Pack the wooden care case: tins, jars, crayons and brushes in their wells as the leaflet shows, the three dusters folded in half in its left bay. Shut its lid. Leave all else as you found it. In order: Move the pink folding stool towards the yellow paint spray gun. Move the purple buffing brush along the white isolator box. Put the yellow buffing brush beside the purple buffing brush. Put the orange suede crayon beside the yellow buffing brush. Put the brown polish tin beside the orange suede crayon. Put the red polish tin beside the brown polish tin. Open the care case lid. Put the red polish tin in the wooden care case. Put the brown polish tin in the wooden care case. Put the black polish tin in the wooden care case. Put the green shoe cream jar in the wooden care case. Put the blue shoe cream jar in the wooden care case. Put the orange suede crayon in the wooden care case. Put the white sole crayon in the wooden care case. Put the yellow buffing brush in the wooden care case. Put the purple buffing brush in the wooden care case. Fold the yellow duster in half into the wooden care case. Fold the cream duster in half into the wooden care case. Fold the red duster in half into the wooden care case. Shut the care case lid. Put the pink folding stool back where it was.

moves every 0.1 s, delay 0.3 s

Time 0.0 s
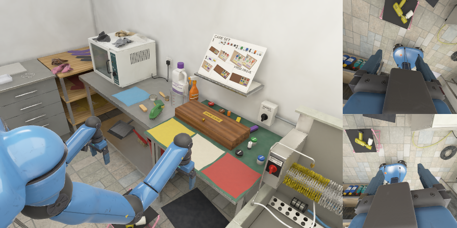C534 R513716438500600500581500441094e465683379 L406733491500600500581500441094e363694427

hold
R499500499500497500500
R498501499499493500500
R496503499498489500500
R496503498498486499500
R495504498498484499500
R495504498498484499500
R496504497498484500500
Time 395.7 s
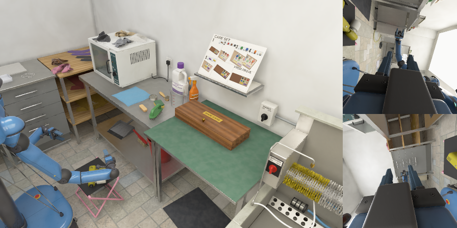C534 R373821599454500589500600500044e328800521 L274822645590500456500400500043e214809592

R501525500e502520500 L500525500e500521501
R500523500e501520500 L500523500e500521500
R500520500e500521500 L500521500e500520500
R500519500e499521500 L500520500e500520500
R500520500e500521500 L500520500e500520500
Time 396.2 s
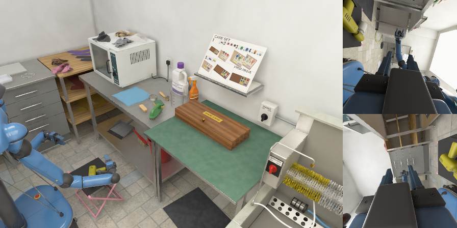C534 R373834599454500589500600500044e328811521 L274834645590500456500400500043e214820592

R500521500e500521500 L500520500e500520500
R500521500e500520500 L499521500e500520500
R500520499e500520500 L499520500e500520500
R500519499e499520500 L500519500e500520499
R500520500e500520500 L500520499e500520500
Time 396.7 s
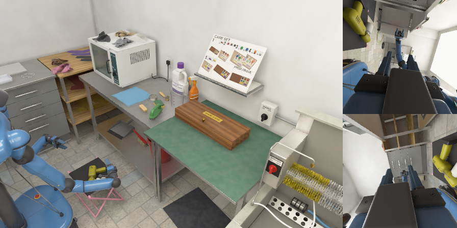C534 R373846599454500589500600500044e328822521 L274846645590500456500400500043e214831593

R500520500e500520500 L500520499e500520500
R500519500e500520500 L500519500e500520500
R500518500e499520500 L500518500e500520500
R500518500e499520500 L500518500e500520500
R500521500e500520500 L500521500e500520500
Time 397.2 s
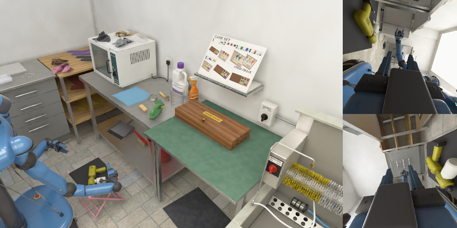C534 R373858599454500589500600500044e328835521 L274858645590500456500400500043e214845592

R500521500e500520500 L500521500e500520500
R500520500e500520500 L500521500e500520500
R500519500e499520500 L500519500e500520500
R499520500e500520500 L500519500e500520500
R500519500e499520500 L500519500e500520500
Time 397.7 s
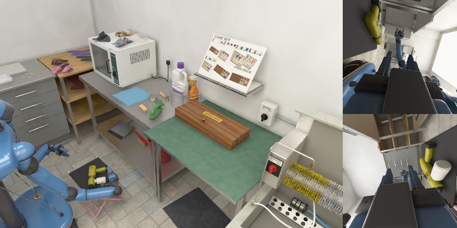C534 R373869599454500589500600500044e328847521 L274869645590500456500400500043e214856592

R500519500e500520500 L500519500e500520500
R500519500e500520500 L500519500e500520500
R500520500e500520500 L500521500e500520500
R500520500e500520500 L500520500e500520500
R500519500e500520500 L500519500e500520500
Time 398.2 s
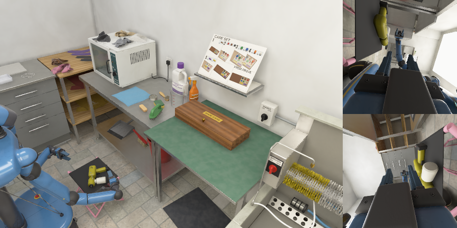C534 R373879599454500589500600500044e328855521 L274879645590500456500400500043e214865592

R500519500e500520500 L500519500e500520500
R500520500e500520500 L500520500e500520500
R500520500e500520500 L500520500e500520500
R500519500e499520500 L500519500e500520500
R500516500e499521499 L500516500e500520499
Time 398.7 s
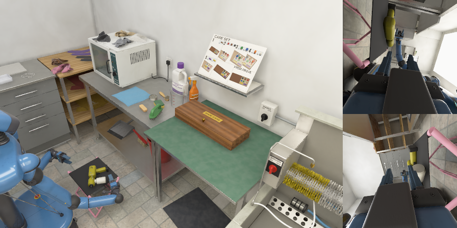C534 R373891599453500589500600500044e328869521 L274891645590500456500400500043e214878592

R500512500e498520499 L500512500e500519499
R500508500e499513500 L500508500e500512499
R500504500e500505500 L500504500e500505500
hold
hold
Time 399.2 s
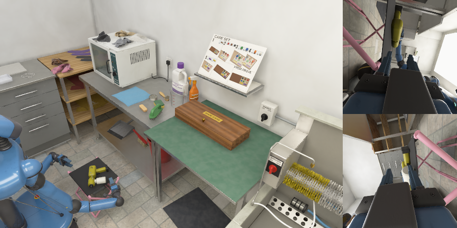C534 R373899599454500589500600500044e327879521 L274899645590500456500400500043e214888592

hold
R500505501 L501505501
R501509502 L503509502
R501513503 L505512503
R501515504 L506515503
R502516505 L507516503
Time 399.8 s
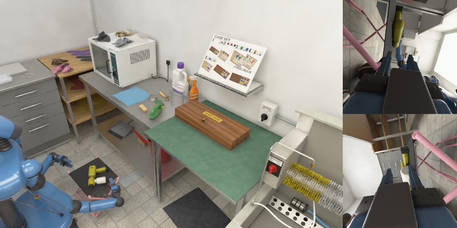C534 R373900599454500589500600500044e328879521 L275900645590500456500400500043e214888593

R502516505 L507515504
R500515506 L507515503
R499513508 L508514501
R498510507 L508510500
R498505506 L507505499
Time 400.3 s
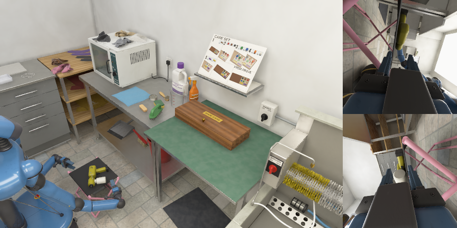C534 R374908601453500588500600500044e333876524 L278908647590500456500400500043e215888596

L504502499
hold
R500500500
hold
hold
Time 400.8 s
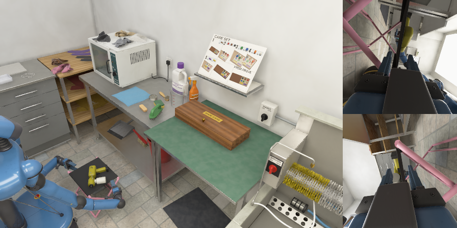C534 R373912605453500589500600500044e336874526 L282912647590500456500400500043e215887598

R500500500
L500500500
R499500502 L502500499
R498500504 L504500499
R497500505 L505500499
R497500505 L506500499
R497499505 L506500498
R497499504 L505500498
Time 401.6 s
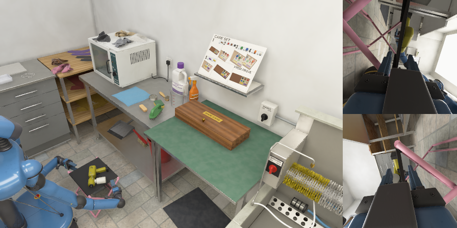C534 R372913606453500589500600500044e335874527 L283912647590500456500400500043e216887598

R497500504 L505500498
R497500505 L505500498
R497500505 L505500498
R497500505 L505499498
R497500505 L505499498
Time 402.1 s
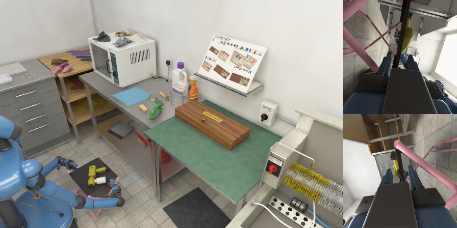C534 R371912609454500589500600500044e334874528 L286913646590500456500400500043e216887598

R497500505 L505500497
R497500505 L505500497
R497499505 L505500498
R498499505 L505500498
R498500505 L505500497
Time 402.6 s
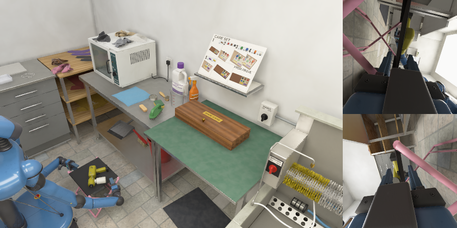C534 R369913611453500589500600500044e333874529 L289912645590500456500400500043e216887597

R497500505 L505499497
R497500505 L505499498
R497500505 L504500498
R498499505 L504500497
R498499504 L505500497
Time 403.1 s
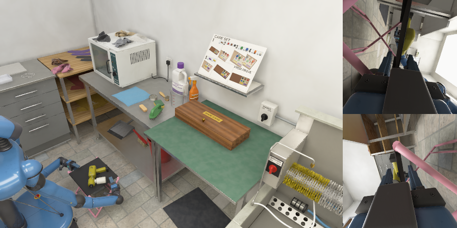C534 R368913614453500589500600500044e332875530 L292912643590500456500400500043e217887596

R498499503 L504500498
L502500499
hold
R500500500 L500499500
hold
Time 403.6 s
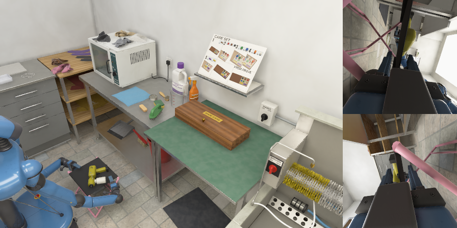C534 R367912616454500589500600500044e332875531 L294913642590500456500400500043e217888596

R500500500500500500460 L500499500500500500460
R500500500500500500460 L500499500500500500460
R500500500500500500460 L500499500500500500460
R500499500500500500462
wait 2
L500500500500500500462
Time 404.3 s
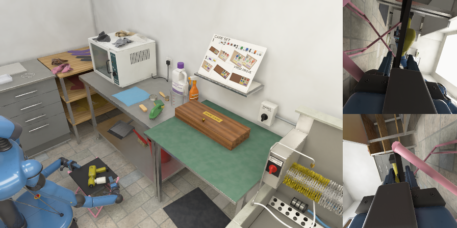C534 R367913616454500589500600500016e332875531 L294912642590500456500400500043e217888596

hold
hold
hold
hold
hold
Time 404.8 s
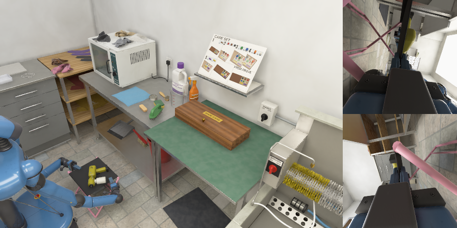C534 R367912616454500589500600500007e332875531 L294912642590500456500400500007e217888596

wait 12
R500499500 L500497500
R500493500e502491501 L500490500e500492499
R500485500e502482501 L500482500e500484499
R500478501e502479501 L500480500e500480500
R500482500e501484501 L500484500e500485500
R500489500e500492500 L500490500e500492499
Re500499500
hold
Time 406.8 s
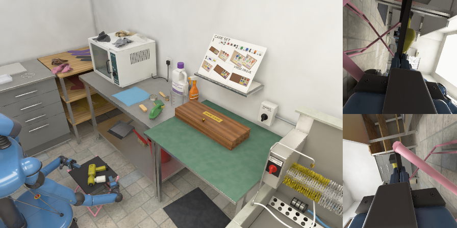C534 R367907616454500589500600500007e332869531 L294907642590500456500400500007e217882596

hold
hold
B500498500
B500493500
B500485500
B500477500
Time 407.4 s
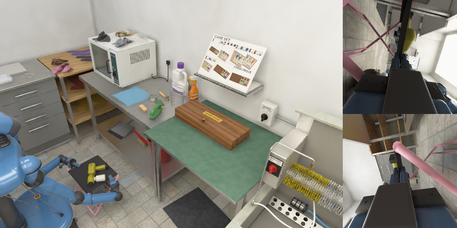C534 R367905616454500589500600500007e332867531 L294905642590500456500400500007e217880596

B500468500
B500461500
B500455500
B500450500
B500444500
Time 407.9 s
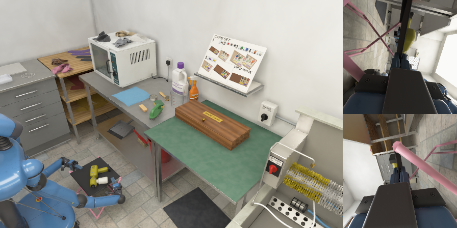C534 R375905608454500589500600500007e339867524 L302905634590500456500400500007e224880589

B501439500
B501436500
B500433500
B500431500
B500430500
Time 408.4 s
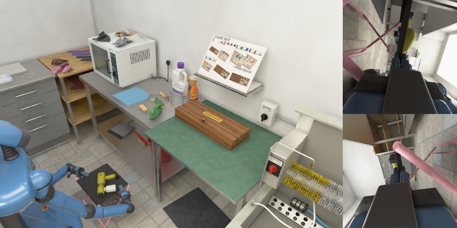C534 R397905587454500589500600500007e359867504 L324905612590500456500400500007e244880569

B500431500
B500432500
B500434500
B500437499
B500441499
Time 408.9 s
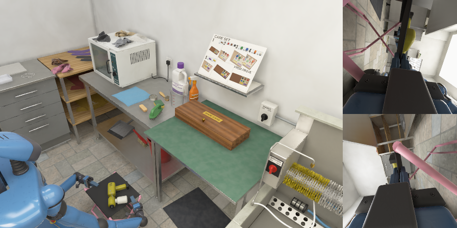C534 R424905560454500589500600500007e387867477 L351905586590500456500400500007e271880542

B500445500
B500451501
B500458500
B500464500
B500471500
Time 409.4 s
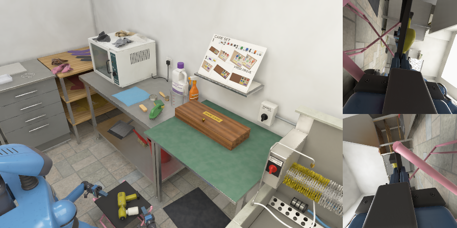C534 R448905536454500589500600500007e411867453 L375905562590500456500400500007e296880518

B500479500
B500487500
hold
hold
hold
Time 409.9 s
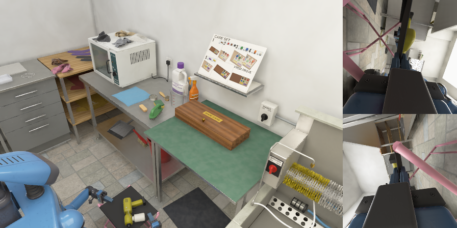C534 R459905525454500589500600500007e424867440 L387905551590500456500400500007e309880505

hold
hold
hold
R500503500e499506500 L500503500e500505500
R500511500e499513500 L500511500e500513500
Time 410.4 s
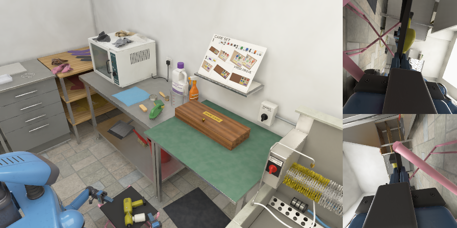C534 R459905525454500589500600500007e425867439 L387905550590500456500400500007e310880504

R500516500e499519499 L500516500e500518499
R500514500e499518499 L500514500e500518499
R500508500e500511500 L500508500e500511499
hold
hold
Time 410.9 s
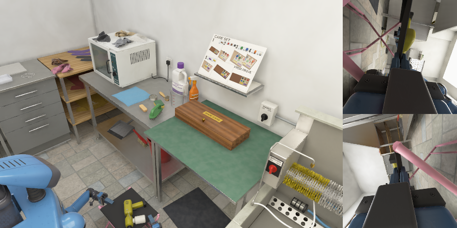C534 R459911525454500589500600500007e425872439 L387911550590500456500400500007e310885504

L500499499
hold
hold
R500498500
hold
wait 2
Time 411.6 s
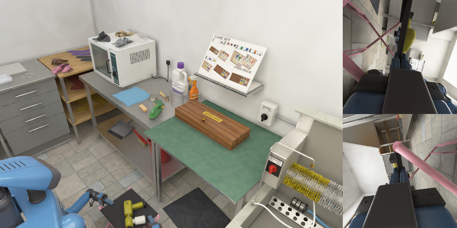C534 R459912525453500588500600500007e425874439 L387912550590500456500400500007e310887504

R500499500500500500537 L500499500500500500537
hold
hold
hold
hold
hold
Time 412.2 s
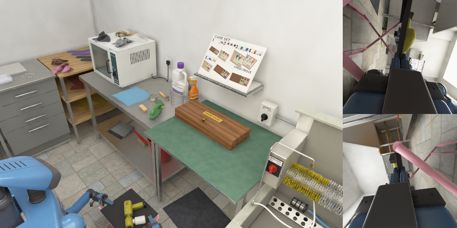C534 R459912525453500588500600500007e425874439 L387912550590500456500400500014e310887504

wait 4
R500500500
hold
L500500500
hold
hold
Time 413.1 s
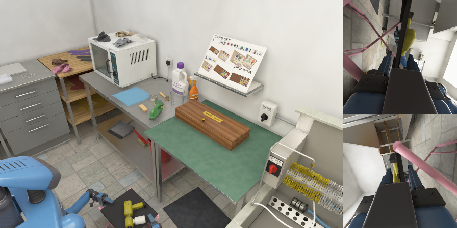C534 R459912525453500588500600500044e425874439 L387912550590500456500400500044e310887504

R502500496 L495500503
R505501492 L491500505
R507501488 L488499507
R508500485 L485499508
R508499484 L484499507
R508498484 L484498506
R508497485 L484496505
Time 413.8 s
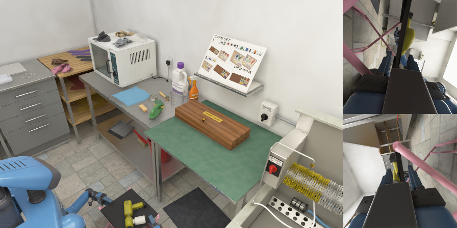C534 R461913521453500589500600500044e426874438 L383912552590500456500400500044e310887505

R508496485 L484495504
R507492487 L486492502
R505489489 L488489501
R503486493 L491486499
R501483496 L494484498
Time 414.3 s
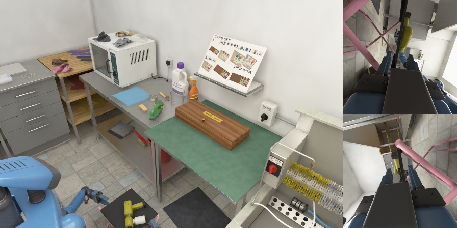C534 R466911512453500589500600500044e427874433 L373910556590500456500400500044e308887506

R501484497 L495484497
R501485497 L496486497
R501488498 L497489498
R500491499 L498491499
hold
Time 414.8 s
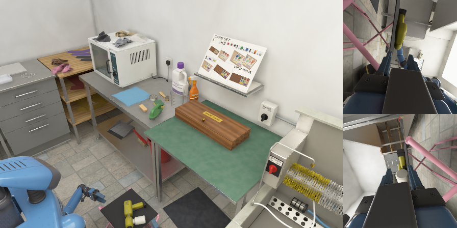C534 R468904509453500588500600500044e424877431 L370903555590500456500400500044e307888503

hold
R500499500 L500500500
hold
hold
R500498500 L500498500
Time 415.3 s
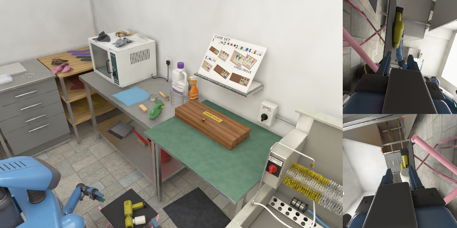C534 R468900508453500588500600500044e423877430 L369900554590500456500400500044e307888502

R500495500e500495500 L500495500e500495500
R500492500e500491500 L500492500e500491500
R500489500e500488500 L500489500e500488500
R500486500e500485500 L500486500e500485500
R500483500e500482500 L500482499e500482500
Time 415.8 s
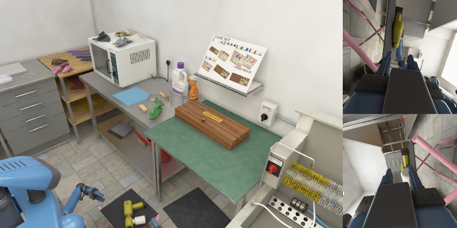C534 R468898508453500588500600500044e423876430 L369898554590500456500400500044e307886502

R500480500e500481500 L500480499e500481500
R500477500e499481499 L500477500e500480500
R500474500e498481499 L500475500e500480500
R500476500e498481499 L500476500e500480500
R500480500e500480500 L500479500e500480500
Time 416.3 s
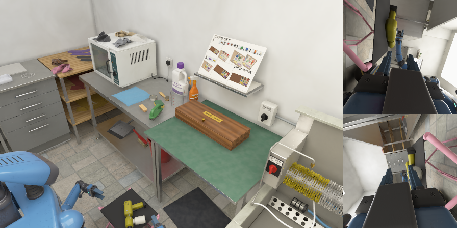C534 R468890508453500588500600500044e423868430 L369890554590500456500400500044e307879501

R500482500e500480500 L500481500e500480500
R500481500e500480500 L499481500e500480500
R500479500e499480500 L499480500e500480500
R500479500e499480500 L500479500e500480500
R500481500e500480500 L500481500e500480500
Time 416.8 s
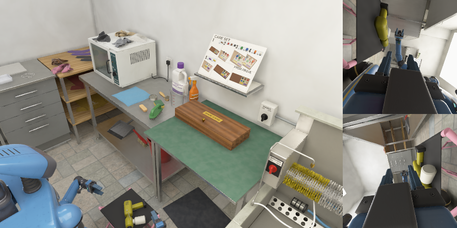C534 R468878508453500589500600500044e422857430 L369878554590500456500400500044e307868501

R500480500e500480500 L500480500e500480500
R500480500e499480500 L500480500e500480500
R500479500e499480500 L500479500e500480500
R500480500e499480500 L500480500e500480500
R500480500e500480500 L500480500e500480500
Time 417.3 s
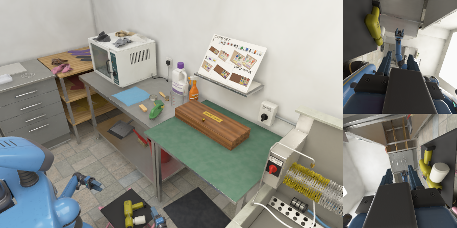C534 R468867509453500588500600500044e422846430 L368867554590500456500400500044e307856501

R500481499e500480500 L500481500e500480500
R500480499e500480500 L500481500e500480500
R500480500e500480500 L500480500e500480500
R500480500e500480500 L500480500e500480500
R500479500e499480500 L500479500e500480500
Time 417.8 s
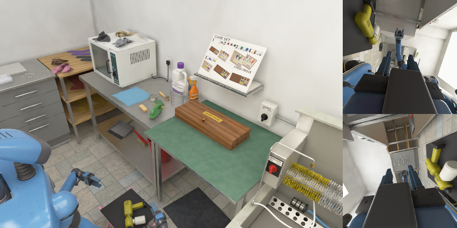C534 R468856508453500588500600500044e422835430 L368856554590500456500400500044e307845501

R500479500e499480500 L500479500e500480500
R499480500e499480500 L500480500e500480500
R499481500e500480500 L500481500e500480500
R500481500e500480500 L500481500e500480500
R500479500e500480500 L500479500e500480500
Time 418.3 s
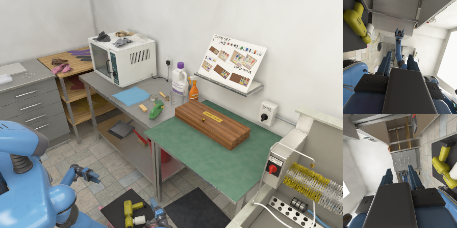C534 R468845508453500589500600500044e422824430 L369844554590500456500400500044e307834501

R500479500e500480500 L500479499e500480500
R500479500e500480500 L500479499e500480500
R500481500e500480500 L500481500e500480500
R500480500e500480500 L500480500e500480500
R500479500e500480500 L500479500e500480500
